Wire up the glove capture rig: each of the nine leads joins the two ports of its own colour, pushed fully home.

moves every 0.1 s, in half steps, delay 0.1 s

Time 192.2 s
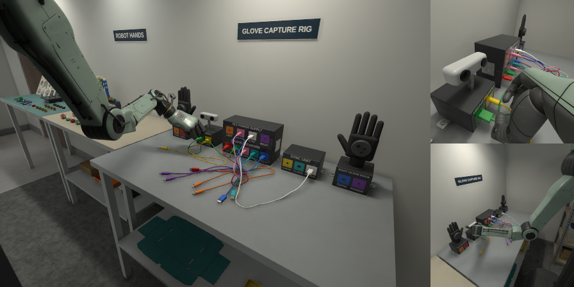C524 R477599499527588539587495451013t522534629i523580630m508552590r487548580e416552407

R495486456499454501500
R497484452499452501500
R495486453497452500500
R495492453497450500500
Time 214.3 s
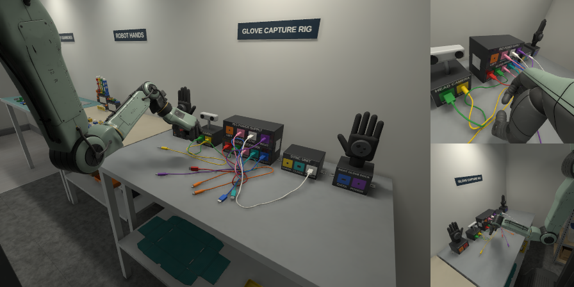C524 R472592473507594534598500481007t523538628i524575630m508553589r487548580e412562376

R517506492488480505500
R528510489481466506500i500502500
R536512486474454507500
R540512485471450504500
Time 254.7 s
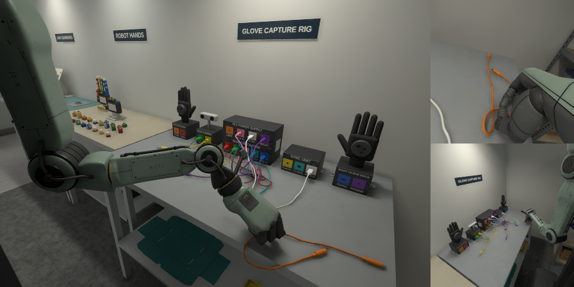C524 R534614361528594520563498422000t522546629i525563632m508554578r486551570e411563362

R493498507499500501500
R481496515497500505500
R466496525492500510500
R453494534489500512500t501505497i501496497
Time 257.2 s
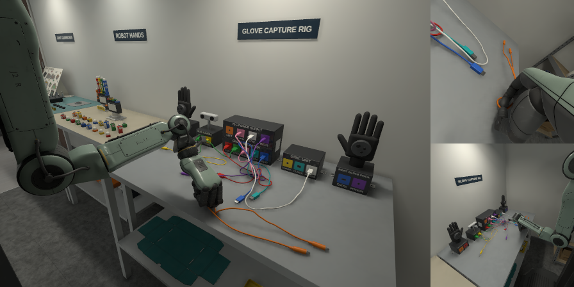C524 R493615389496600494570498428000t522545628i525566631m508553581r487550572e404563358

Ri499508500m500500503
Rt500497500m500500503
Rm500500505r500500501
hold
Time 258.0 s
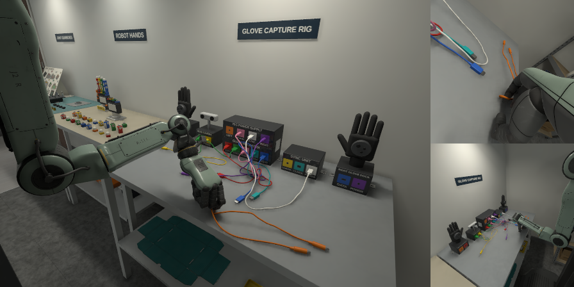C524 R493614389496600494570498428014t522534629i523579631m508553590r487548580e404563358

R505472503503492497500
R509462510506486495500
R510456520509480492500
R510458526510476491500
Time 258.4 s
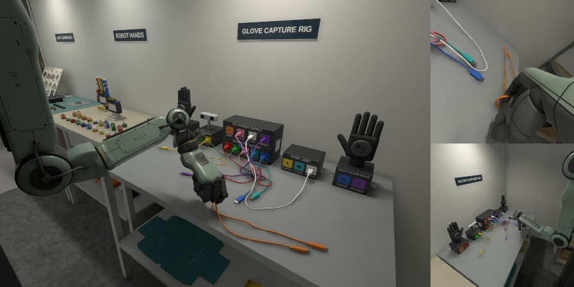C524 R495608391499600497574498433014t522534629i523579631m508553590r487548580e403563358

R510462529510474491500
R507472523510480493500
R503482516507486496500
R501492507
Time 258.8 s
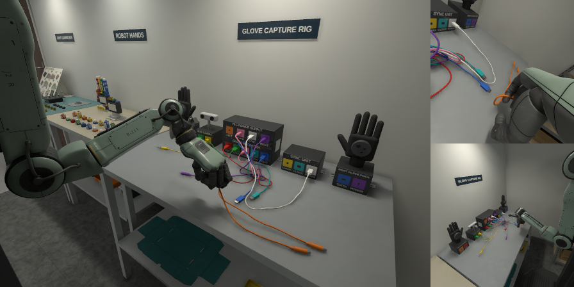C524 R498600397505600505584498446014t522534629i523579631m508553590r487548580e400563355

hold
R500500500501500499500
hold
R500500500
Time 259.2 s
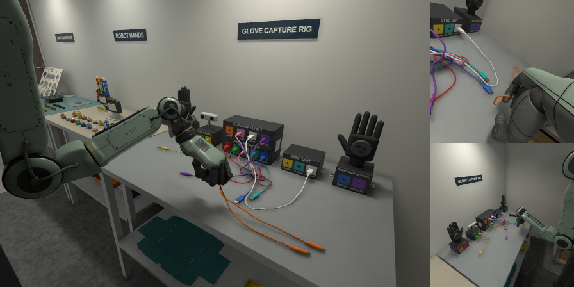C524 R498599398506600506586498449014t522534629i523579631m508553590r487548580e399563355

Rt500498500i500501500
Rt500495500i499505500
R500498500t500492501i499508500
Rt499490502i498510502
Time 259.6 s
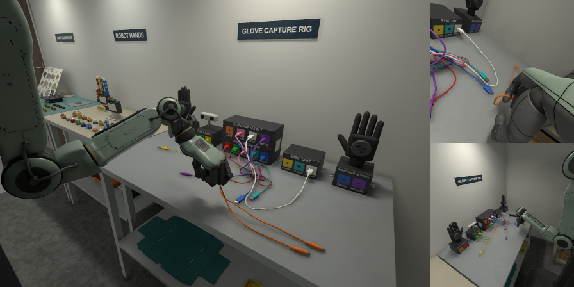C524 R498599398506600507586498449016t522532629i523581631m508553590r487548580e399563355

R500500500t496489508i498511507
R500502500t496489512i497511512
Rt498489515i498510515
Rt500493511
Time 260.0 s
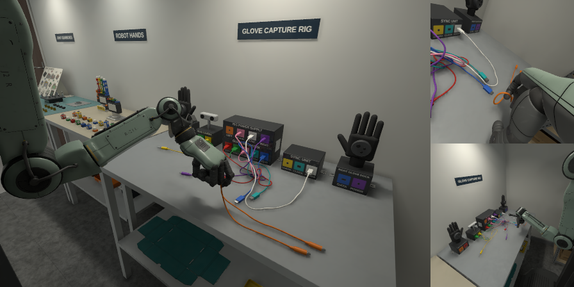C524 R498599398506600507586498449036t519519637i520595638m508553590r487548580e399563355

Rt501497506
hold
hold
R501498499
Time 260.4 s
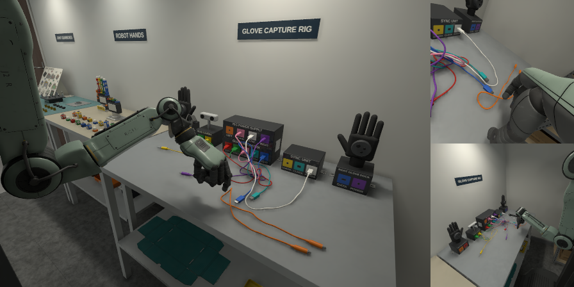C524 R498599398506600507586498449046t519512648i519601649m508553590r487548580e399563355

hold
R503496497
R505492493
R506490492
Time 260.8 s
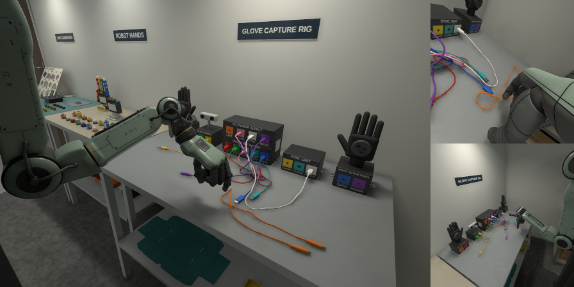C524 R498599397506600507586498449046t519512648i519601649m508553590r487548580e399563355

R508490490
R506490492
R505490493
R503494495
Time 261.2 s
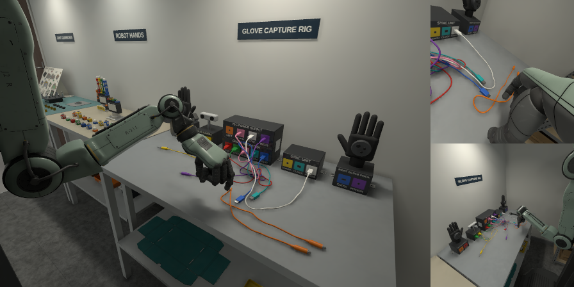C524 R500596395506600507586498449046t519512648i519601649m508553590r487548580e400563356

R502496496
hold
R501500499
hold
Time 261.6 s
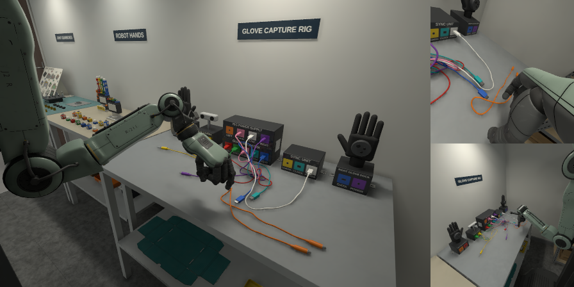C524 R500595394506600507586498449046t519512648i519601649m508553590r487548580e400563356

R500500500
Ri500499498
R502498509500498500500t500503494i500496492
R505496520501492499500t501507487i501493487
R511496536504484499500t502509482i502491484
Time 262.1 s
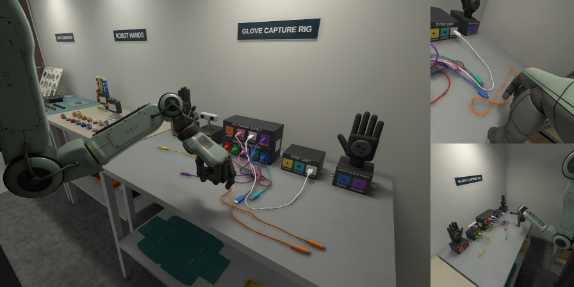C524 R500595395506600507586498449044t519513647i519598646m508553590r487548580e400563356

R516494550506478497500t503509486i503491489
R520490568507474496500t502509493i502491495
R523488579510468496500t501510498i502490499
R521490575510468496500t500508500i501495500
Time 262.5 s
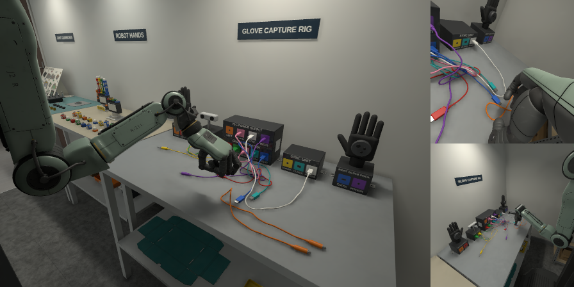C524 R504594406506599511593498463026t522525629i522587630m508553590r487548580e404563358

R521492565510474496500t500505500i500496500
R516492548509480498500t500501500
R510494532506486500500
R505498514
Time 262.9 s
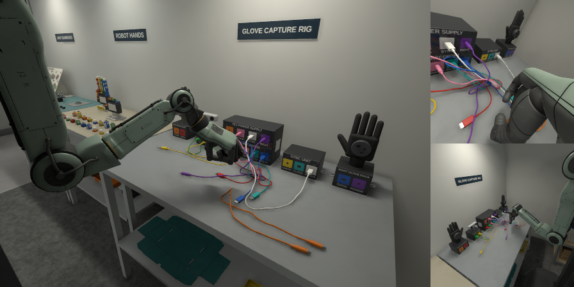C524 R508592421505598519599498483015t522533629i523580630m508553590r487548580e409563362

Rt500501499i500496499m500500499r500500499
R500500500501500499500t500500499i500499500m500499500r500500501
Rt500501500i500499500r500500501
Ri500502500
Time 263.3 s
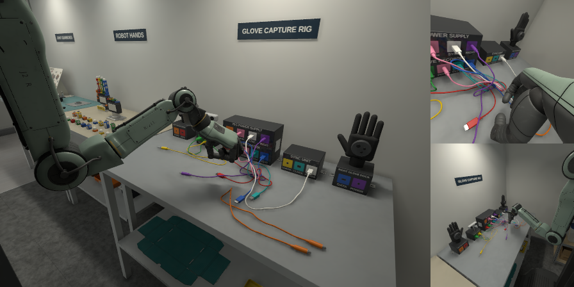C524 R508592423505598520599498486014t522533628i523578630m508553589r487548579e409563363

R500498500i500501500
Rt500501500r500500499e503510503
Re507520505
R500498500e508526506
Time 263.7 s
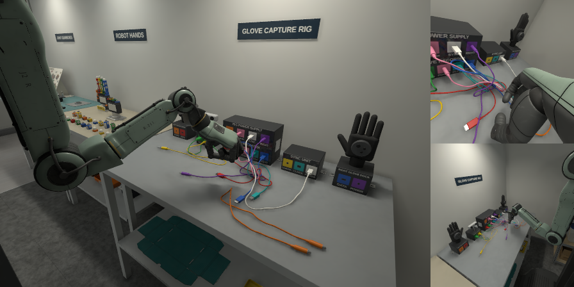C524 R508591423505598520599498486013t522533629i523579630m508552590r487548580e409564363

Re510530508
Re514534509
Re515536511
Re516538512
